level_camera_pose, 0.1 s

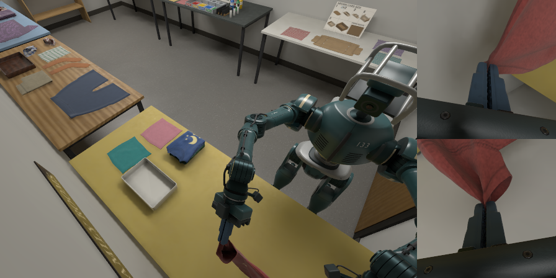R 32 633 130, -24 70 -67, 62 -42 -66, 3. L 271 636 -73, -47 70 -54, 45 71 54, 2. Base. Camera 1125, -1 78 62, 100 2 0
R508658283476570433562458434003 L568659232453570446545571554002 B500500500

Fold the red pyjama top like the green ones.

R506662281475570433562458433000 L566662230453570446545572553000
